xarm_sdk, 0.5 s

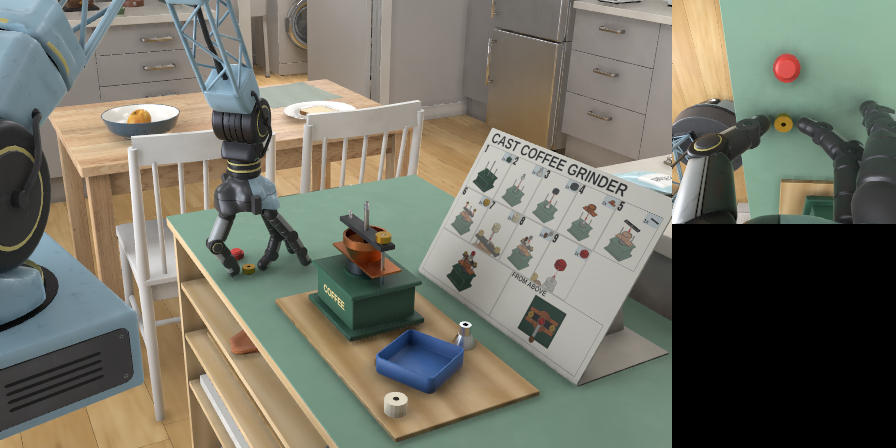R 624 415 808, 0 0 -100, 97 -22 0, 35, tips 0 -30 175, 30 102 172, 0 28 178, -30 103 173. Camera -69 -703 1445, 58 71 -39, 78 -63 0
arm.set_servo_cartesian([624.4, 415.4, 808.2, -180.0, 0.3, 77.1])
arm.set_gripper_position(194)
arm.move_thumb(0.0, -30.4, 175.3)
arm.move_index(30.3, 102.4, 172.4)
arm.move_middle(0.0, 27.7, 177.7)
arm.move_ring(-30.3, 103.1, 172.6)

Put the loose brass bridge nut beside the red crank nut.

arm.set_servo_cartesian([624.4, 415.6, 823.9, -180.0, 0.3, 77.1])
arm.set_gripper_position(299)
arm.move_thumb(0.0, -37.6, 175.4)
arm.move_index(30.3, 123.4, 157.7)
arm.move_middle(0.0, 38.7, 177.7)
arm.move_ring(-30.3, 124.0, 157.4)
